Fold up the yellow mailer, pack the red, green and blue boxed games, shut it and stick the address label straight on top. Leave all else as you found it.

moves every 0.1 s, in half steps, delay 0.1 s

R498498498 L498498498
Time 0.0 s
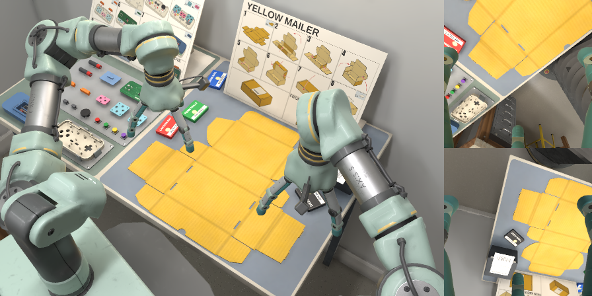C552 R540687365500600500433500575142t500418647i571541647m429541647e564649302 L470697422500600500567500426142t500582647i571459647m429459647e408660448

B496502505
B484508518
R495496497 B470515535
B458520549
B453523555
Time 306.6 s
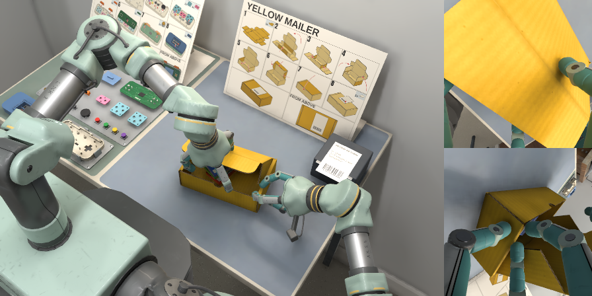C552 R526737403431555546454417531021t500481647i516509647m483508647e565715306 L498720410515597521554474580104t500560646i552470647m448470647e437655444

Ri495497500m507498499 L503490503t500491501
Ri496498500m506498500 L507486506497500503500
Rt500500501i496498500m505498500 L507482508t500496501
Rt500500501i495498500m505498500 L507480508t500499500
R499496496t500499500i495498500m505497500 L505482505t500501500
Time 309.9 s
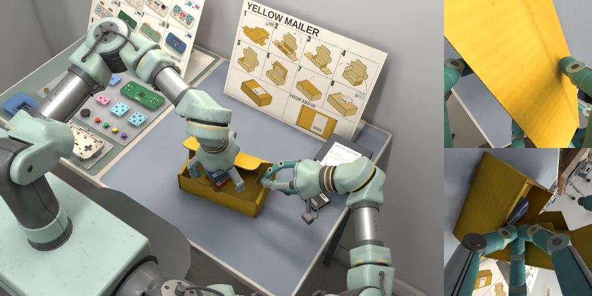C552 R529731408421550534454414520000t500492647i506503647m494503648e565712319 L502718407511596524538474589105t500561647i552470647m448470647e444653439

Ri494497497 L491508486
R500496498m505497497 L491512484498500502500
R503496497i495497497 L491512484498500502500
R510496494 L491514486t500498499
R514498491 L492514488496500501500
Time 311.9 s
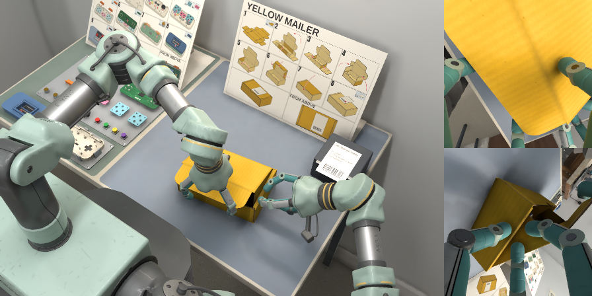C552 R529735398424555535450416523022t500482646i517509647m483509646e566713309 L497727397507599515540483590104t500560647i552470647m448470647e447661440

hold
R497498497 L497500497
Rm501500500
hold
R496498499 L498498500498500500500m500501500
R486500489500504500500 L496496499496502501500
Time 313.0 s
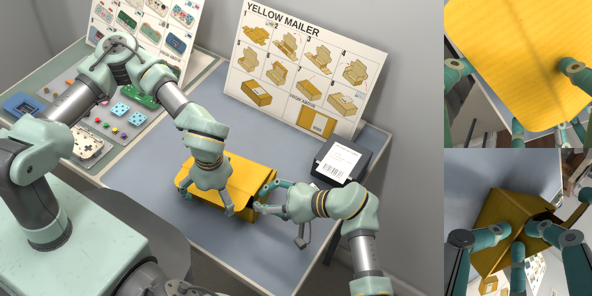C552 R526736396425555538451416524020t500482646i516509647m485509646e565714304 L496727396504600509544490589104t500560647i552470647m448470647e445663441

R496520499 L495500497
R496522499 L493504492
R496518499i499496499 L492510488
L492514488
Ri499493498m500494500 L492518490
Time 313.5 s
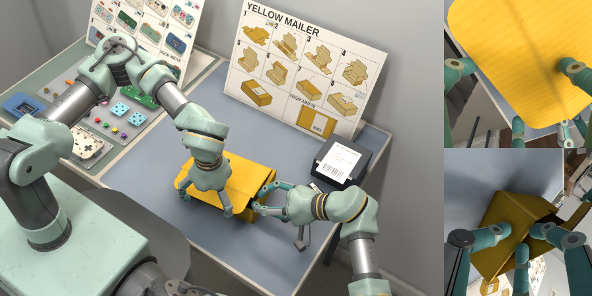C552 R526738396425554538452416524024t500482646i516515647m485515647e565715304 L496728395504600507545492589104t500560646i552470647m448470647e445664442

Ri498492498m500493500 L493520492
Rm500492500 L495518495
Ri498490498 L497516497
Rm500491500 L499512504
Ri497489498m500490500 L502512511
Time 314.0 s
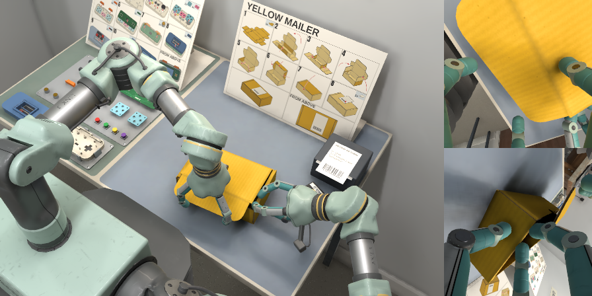C552 R526738396425554538452416524024t500482646i516515647m486515647e565715304 L495732394504600507545492589105t500561646i552470647m448470647e446667441

Ri497488498m499490500 L504508517500500500500
Ri497487497m499489499 L508510520500500498500t500498501
R494514501497500497500i497487497m499488499 L508510520502500498500
Ri498486496m499488499 L506510518502500498500t500502501
Ri498486496m498487499 L503510513502500500500t500503501
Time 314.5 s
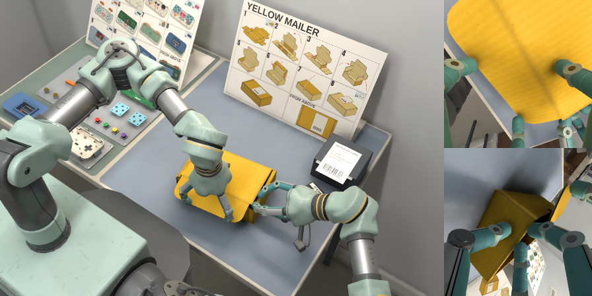C552 R526738396425553539452415523022t500482646i516512647m485512647e565715304 L497733397506599510545488588101t500555647i552470647m448470647e446667442

Ri498485496m498487499 Lt500504500
Rm498486499 Lt500504500
Ri498485496 Lt500505500i500501500
Ri498484495m497486498 L499504504t500504500
Rm497486498 L499504504500498500500t500504500
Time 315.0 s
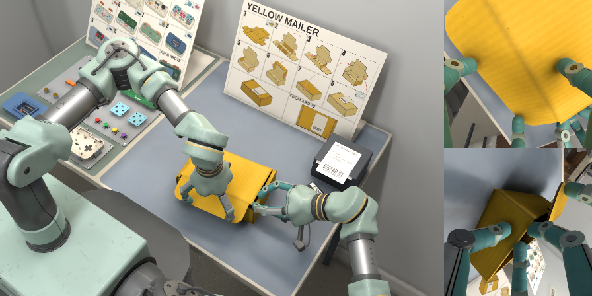C552 R526738396425553539452415523021t500482646i516511647m486511647e565715304 L497733398506599512545487588103t500559647i552469647m448470647e446667442

Ri497484495m497485498 L500508500510496492500
Rm496485498 L502512498524496485500
Ri497484495 L502512492533494481500i500501500
L501508488536492477500
Ri497483495m496485499 L497508485534488475500t500499500
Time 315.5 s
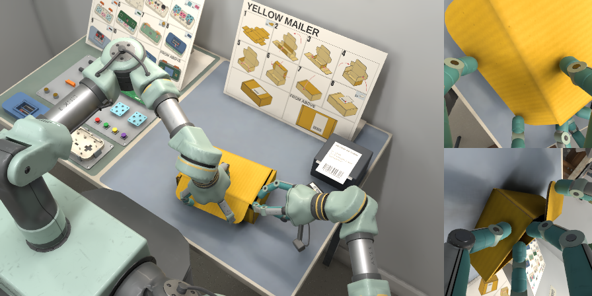C552 R526737396425553539452415523021t500482646i516510647m486510646e565715304 L497735397514596526541471586105t500562647i553470646m448470646e449665439

Rm496484499 L494512489531488470500m499500500
L493518496528492467500t500498500i499499500
Rm495484498 L495518505524498466500m499499500
Ri497483494 L503506515520504474500
L509492524516508481500e503466484
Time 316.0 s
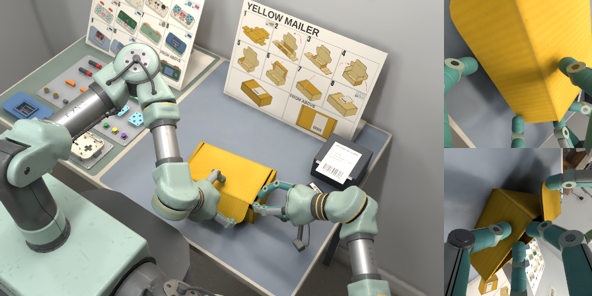C552 R526737396425553539452415523020t500482646i516510647m485510647e565715304 L497738396533582547526444579104t500560647i552470646m448470646e457662430

Ri497483494m495484498 L514476530515508489500
L516468532514504493500
L516462532513498499500i500504501m500503501
L516460532512494501500i499505501m500504501
Ri499484495 L516458530511492506500i499506501m501505501
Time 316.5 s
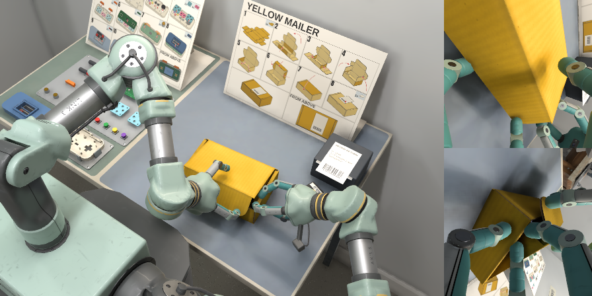C552 R526737396425553539452415523019t500482646i514509646m484507646e565715304 L500732402541574553524435572108t500560647i553467646m446466646e457654428

Rm496487499 L518460530510494510500m502506501
Rm496488499 L520466531507498522500i499505500m503506501
Ri499484496 L520472529506504528500
L516482520503504523500i499502500m504505501
Ri500484496m497489499 Li500499500
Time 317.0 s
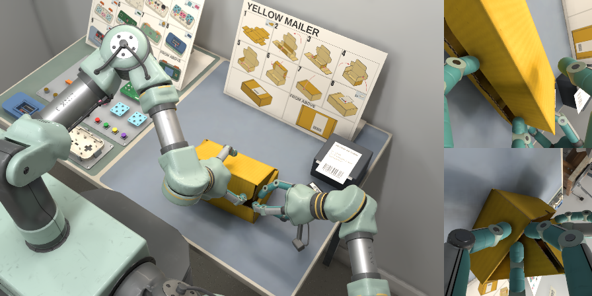C552 R526737396425553539452415523019t500482646i515509646m484507646e565715304 L504725408532575557532434568104t500560647i552472647m446470647e455648427

Rm497489500 L503496505i500498500
Lm504504501
hold
Rm497489499 L499498504498498502500
Ri500484496m497490499 L501500506488500508500m504504500
L502502509476502515500
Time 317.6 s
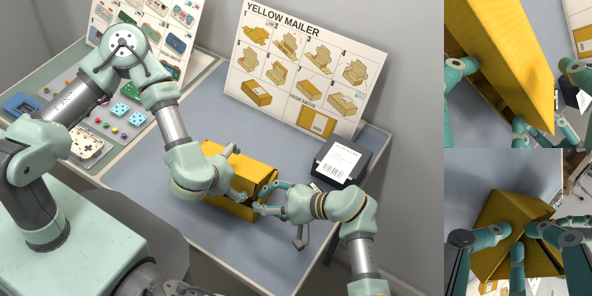C552 R526737396425553539452415523019t500482646i515509646m484508647e565715304 L505724408530577557535436568104t500560647i552471647m447470647e454647427

Ri501484496 L503502513467502519500m504504500
L503504513463502519500m504503500
Rm497490500 L503504513463502519500
L504506511463502521500
L504506509463502521500
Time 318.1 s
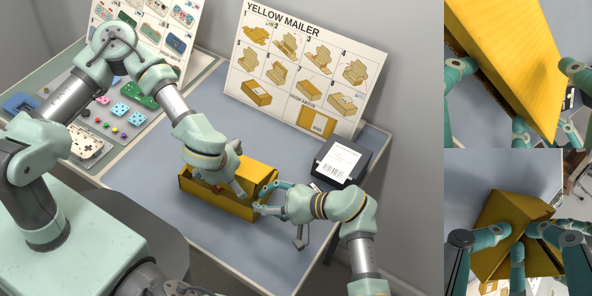C552 R526737396425553539452415523020t500482646i515509646m484508647e565715304 L505726410520591535544459580103t500560647i552470647m448471647e447652436

Rm497491500 L505506507463502521500i501500500
L502508509463500519500m503502500
Ri501484496 L503508507468500518500m502502500
L499512504482500508500
L497514497498500500500
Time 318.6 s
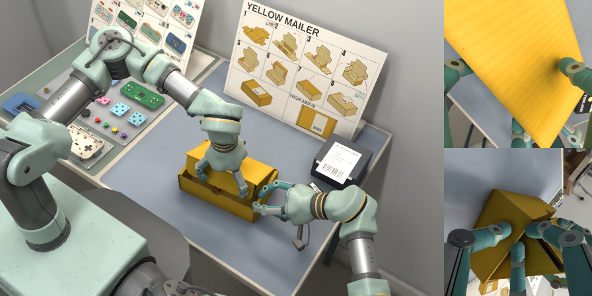C552 R526737396425553539452415524020t500482646i515509647m485508647e565715304 L505728410506599510548488587103t500560647i552469647m449471646e444659441

Ri501483496 L495516493510500494500m501502501
L494516490511500494500
Ri502483496m496491499 Li500501499
hold
Lm501502500
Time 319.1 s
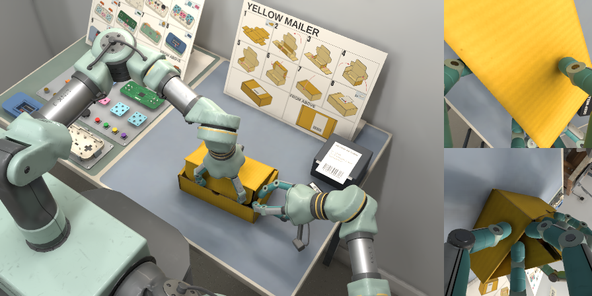C552 R526737396425553539452415524020t500482646i515509647m484509646e565715304 L505731409508599515548483586104t500560647i552469646m449470647e445661441

hold
Rm497492500 Li500502500m500502500
hold
L500502502498500502500i500502501
R498518498i502482496 L500504502493500503500t500499500
R498512498
R498504498 L498502500
R500498498i503482496 L497502495495500503500
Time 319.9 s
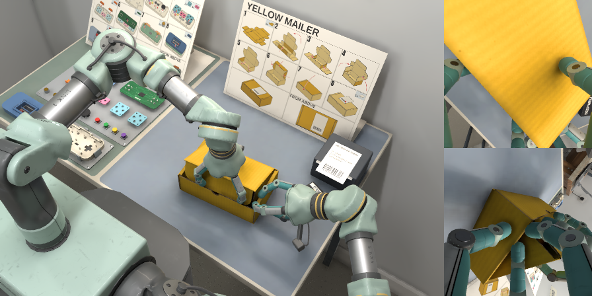C552 R526737396425554539452416524020t500482646i515509646m484508646e565715304 L505732409507599512548486587105t500561646i552469647m449470647e444662442

R503492495m497493501 L494504490493500505500i500503500m499502499
R512484490i503485497m497495501 L492506490488500508500
R522474484m497497501 L491506492486500509500t500497501i500503500
R535462473i503488497m496498501 L493504496m500499500
R543452462i500493497 L494502499493498505500t500496501i500504500
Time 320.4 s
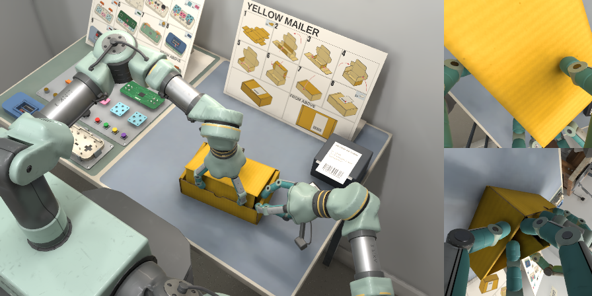C552 R527735395425555538451416525021t500481647i518501646m482502647e565713303 L504732407505600507548491587105t500562646i552469647m448472646e444663442

R547450455t500501500i500503501m502506500
R544452458i499511503m504507500 Lt500495500i500504500
R531466472i499511503m504506499 Lt500495500
R513482486i498510501 Lt500494500
Ri498507501 Lt500494501
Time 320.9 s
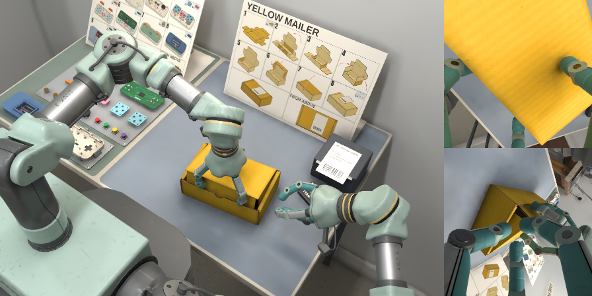C552 R537725387426555538451416525019t500482647i517502646m484508647e568706296 L504732407503600505548494588105t500562646i552470647m448471646e444663442

Ri499504500m500501500 Lm500499500
Lt500494501
hold
L493498496t500493501
L493494496i499504500
L491492494
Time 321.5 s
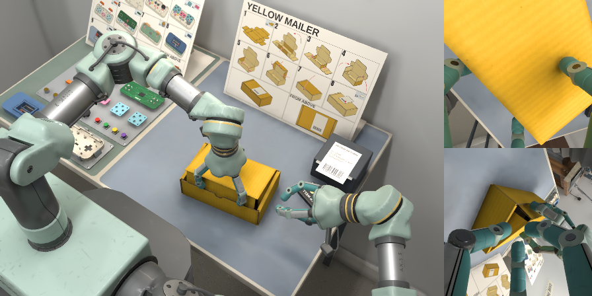C552 R538725386425555538451416525019t500482647i516509646m485509646e568705296 L504732407503600505548494588105t500561647i552470647m448470646e444663442

L493490492
L493492492
Lt500497500
Lt500499500i499500500
Li500498500
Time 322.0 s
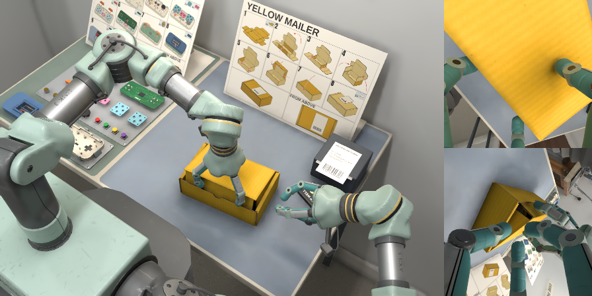C552 R538725386425555538451416525019t500482647i516509646m485509646e568705296 L503731406503600505548495588100t500556647i552473647m448470646e444662442

Lt500501499i500497500
L497496497
L492488488t500502499
L485478476500500498500t500502500
L477478464507500495500t500502500
L471484455514498491500
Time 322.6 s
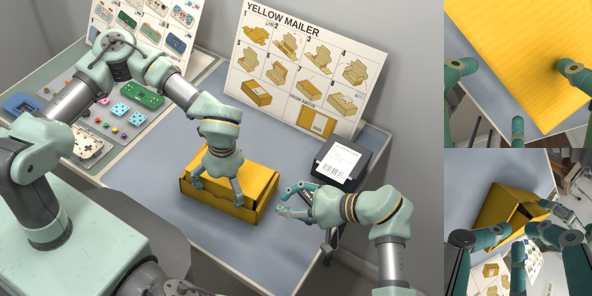C552 R538725386425555538451416525019t500482647i516509646m485509646e568705296 L502729404503600505548495588103t500559646i551470647m448470646e444662442

L467492446521498488500t500501500
L467498446523498489500
L475508462516498491500
L486516481
L493524492
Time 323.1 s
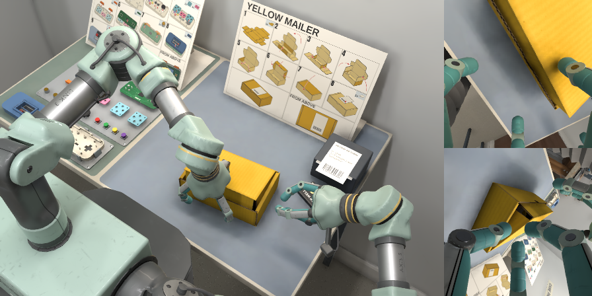C552 R538725386425555538451416525019t500482647i516509646m485509646e568705296 L496729394510598519546479586103t500560646i551470647m448470646e448657437

L495528495
L493532494
L495530495
L497526497
L496524499
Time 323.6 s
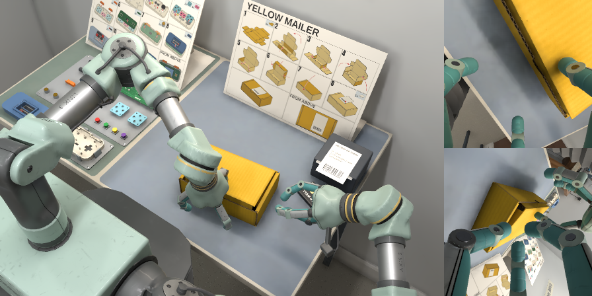C552 R538725386425555538451416525019t500482647i516509646m485509646e568705296 L496735393510598519545478586103t500560646i551470647m448470646e450661437

L498520502
L498516502
L498508500
L496504499
Lt500501501
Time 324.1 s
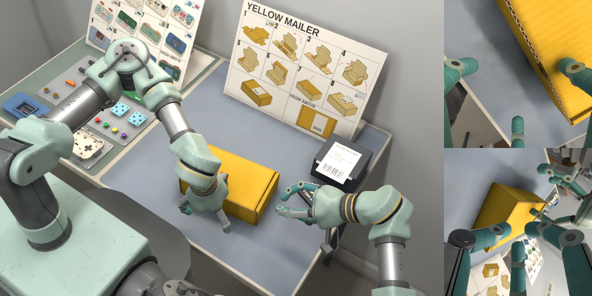C552 R538725386425555538451416525019t500482647i516509646m485509646e568705296 L496739393511598519545478586103t500560646i551470647m448470646e451664437

L498502500
hold
hold
L498490502
L498476502
L498464502
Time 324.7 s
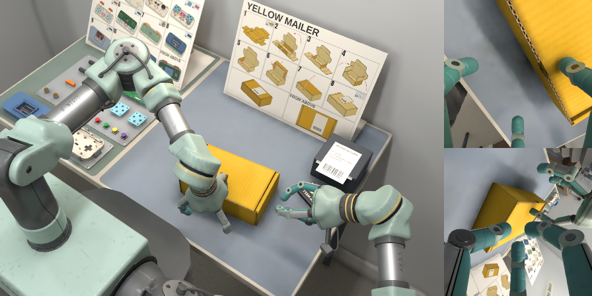C552 R538725386425555538451416525019t500482647i516509646m485509646e568705296 L496738393511597520545478586104t500560647i551470647m448470646e451664437

L496458499
L496460499t500499499
L497462497
L498474500
L498486500
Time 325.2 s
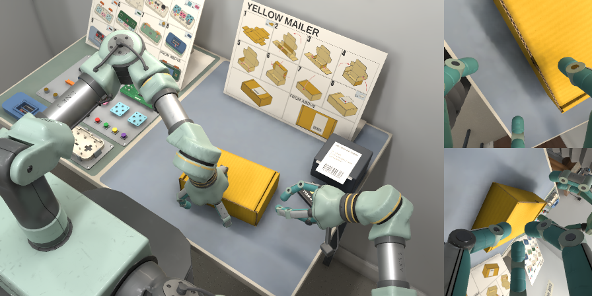C552 R538725386425555538451416525019t500482647i516509646m485509646e568705296 L496731393510598519545479587103t500560647i551470647m448470646e449658437

hold
hold
hold
R498490500e499496504 L496490499e500492498
R498476500e499482504 L496476499e500478498
R498460500e499466504 L498460500e502462498
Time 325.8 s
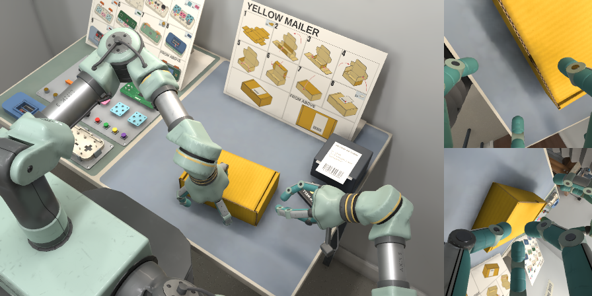C552 R538725386425555538451416525019t500482647i516509646m485509646e568705296 L496729393510598519545479587103t500560646i551470647m448470646e449657437

R496444499e501450504 L498446500e502450498
R496434499e501444504 L496434499e500442498
R496434499e501444504 L496436499e500442498
R496438499e501446504 L496438499e500444500
R496442499e501448504 L498442500e500448500
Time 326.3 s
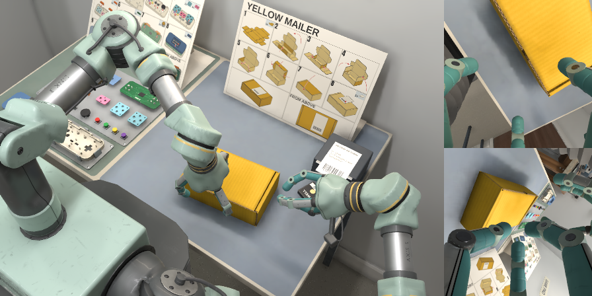C552 R538713386425555538451416525019t500482647i516509646m485509646e568695296 L496717393510598519545479587103t500560646i551470647m448470646e448646437

R498448500e501452504 L498448500e502454500
R498450500e499452504 L496450499e502456500
R498448500e499450504 L496450499e502454500
R496444499e499448504 L496446499e502448500
R496448499e499448504 L496450499e502450500
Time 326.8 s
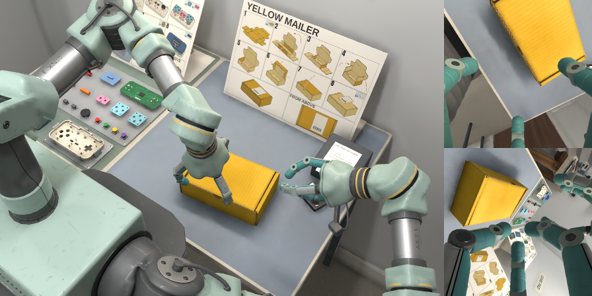C552 R538702386425555538451416525019t500482647i516509646m485509646e568683296 L496706393510598519545479587103t500560646i551470647m448470646e448634437

R496460499e500456502 L496460499e504460501
R496476499e499472504 L496476499
L498490500
hold
hold
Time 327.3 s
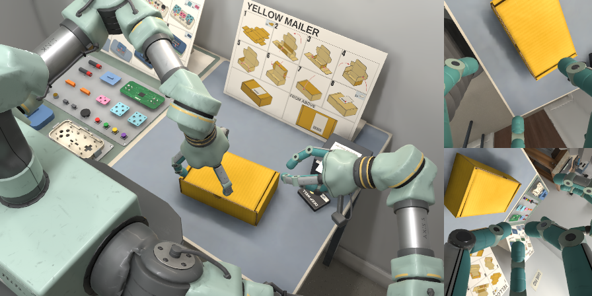C552 R538694386425555538451416525019t500482647i516509646m485509646e567674296 L496698393510598519545479587103t500560646i551470647m448470646e449626437

hold
hold
R530532504510528508500t500497500i502502500m497501500 L460508532483466494500t500498500i498501500m503502500
R563568510523556515500t500495500i504503500m495503500 L426518566466434488500t500489500i490506500m510506500
R589596513530578521500 L398530593452408486500t500488500i490506500m511507500
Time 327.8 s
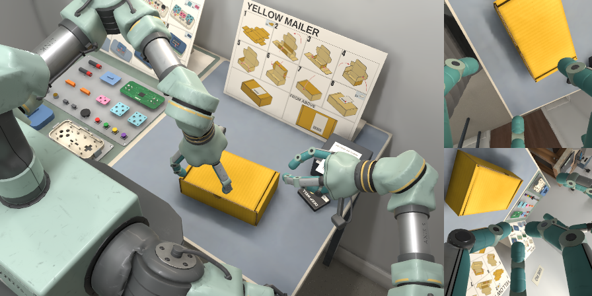C552 R541697387427551546455414526022t500481647i517509646m484509646e567675295 L493699395510598515536483592101t500559646i551471647m450471646e447627439

R591596516532582521500 L393530596450404485500i490506500m511507500
R593596514532584521500 L391532595450404485500t500495500i490506500m511506500
R593598514532584521500 L394530594450404485500t500496500i490506500m510506500
R588598519530578521500 L394532594450404485500t500489500i490506500m510506500
R574592528525570518500 L394532594450404485500t500489500i490506500m510506500
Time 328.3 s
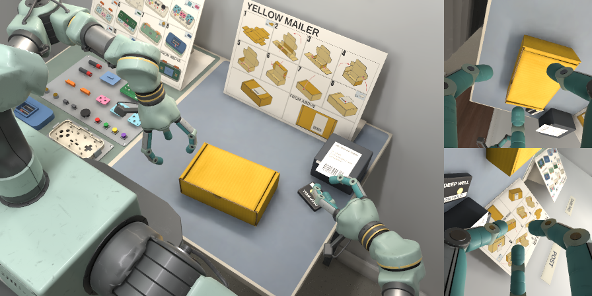C552 R563719392465525590486403521030t500477647i520512646m480512646e556690276 L470707416522597487464521591067t500545646i535480647m466480646e403651460

R546578551518548512500 L394532594450404485500t500488500i491505500m508505500
R518560567509528506500 L399530589454408486500t500489500i495502500m504502500
R502532558 L429520562469436491500t500496500i497502500m503501500
R498512530 L463508531485468495500t500496500i498501500
Lt500494498i490506496m510506497
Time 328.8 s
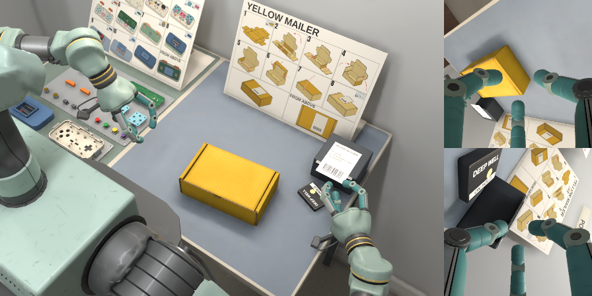C552 R571733403490514599498401514030t500477647i520512646m480512646e545710283 L451713434544587477423549541043t500530646i525485647m475485646e357666452

R500498498 Lt500498500i499501500m501500500
Lt500493498i491505497m508505497
Lt500502501i504498502m496498502
hold
L498498500m495497502
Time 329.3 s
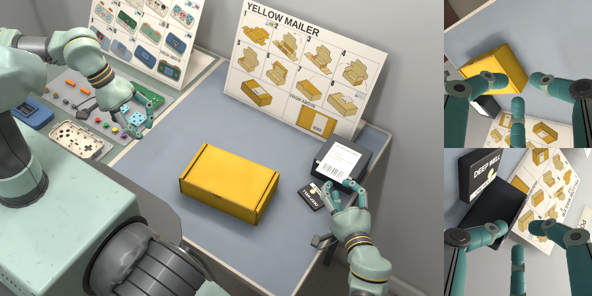C552 R571734403490514599498401514030t500477647i520512646m480512646e545710284 L451713434545587477423550540032t500526646i520489645m480488645e354666451

R497494497
hold
R498496498
hold
hold
hold
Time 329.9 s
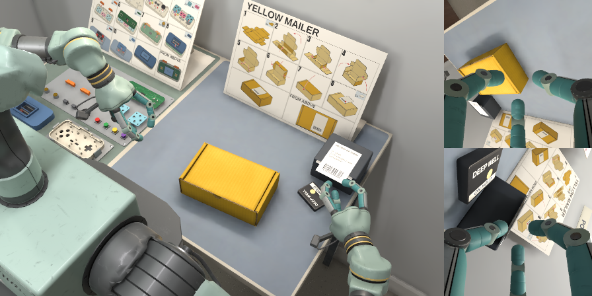C552 R571733403490514598498401514030t500477647i520512646m480512646e545710284 L451713434545587477423550540039t500528646i524486647m476486647e354666451

R496498520
R494500538
R493500550
R494502548
R493502540
R493500531
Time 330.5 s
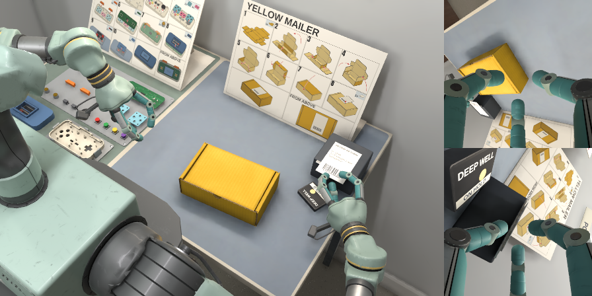C552 R571734411490514599498401514030t500477647i520512646m480512646e545712291 L451713434545587477423550540039t500528646i524486647m476486647e354666451

R496498518
hold
R498498500
hold
hold
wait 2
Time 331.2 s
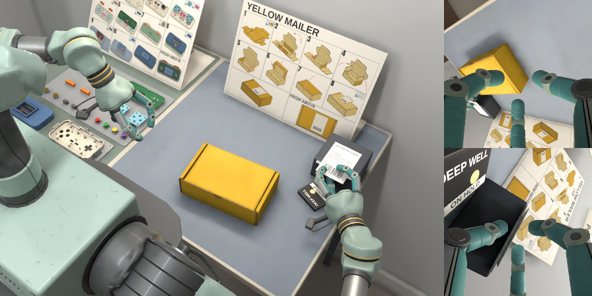C552 R570734415490514598498401514030t500477647i520512646m480512646e546712295 L451713434545587477423550540039t500528646i524486647m476486647e354666451

R500498498
hold
R501498496
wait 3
Rt500504500i497498500m503498500
Rt500505500i496498500m504498500
Rt500505500i496498500m504498500
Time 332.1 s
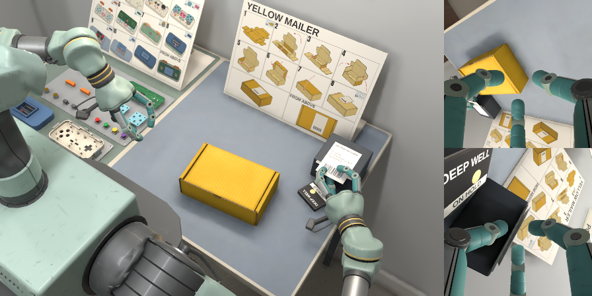C552 R570735415490514598498401514029t500478647i519511646m480511646e546712294 L451713434545587477423550540039t500528646i524486647m476486647e354666451

Rt500505500i496498500m504498500
Rt500505500i496497500m504497500
Rt500505500i496497500m504497500
Rt500505500i496497500m504497500
Ri496498500m505498500
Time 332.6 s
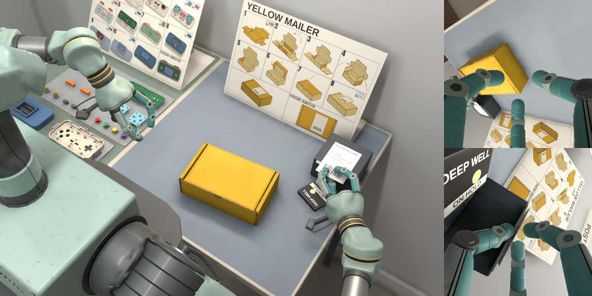C552 R570735415490514598498401514014t500486647i513508647m486508647e546712294 L451713434545587477423550540039t500528646i524486647m476486647e354666451

Rt500503498i496498498m504498498
Rt500513493i484491490m516491490
Rt500503499i496498498m504498498
Rt500509496i491494495m509494495
Rt500516490i483489487m518489487 L498498498
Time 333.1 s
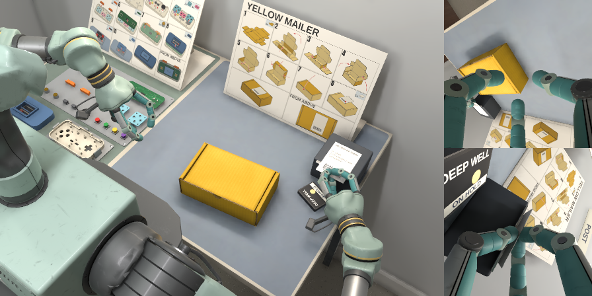C552 R570735415490514598498401514000t500492645i506504644m494504644e546712295 L451713434545587477423550540039t500528646i524486647m476486647e354666451

Rt500519488i478487483m522487483
Rt500517490i481488486m519489486
Rt500515492i483489488m517490488
Rt500514492i485490489m516491489
Rt500512493i486491490m514491490
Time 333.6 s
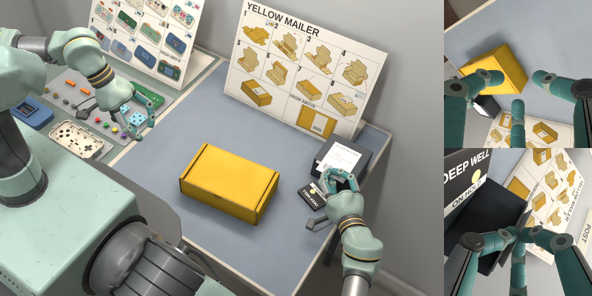C552 R570734415490514599498401514000t500493645i505504644m495504644e546712294 L451713434545587477423550540039t500528646i524486647m476486647e354666451

R497496497t500511494i488492492m512492492
R492490490t500509495i490493493m510493493
R484480478t500508495i491494494m509494494
R476464468t500508496i492494495m508495495
R472446459502500500500t500507497i493495496m507496496
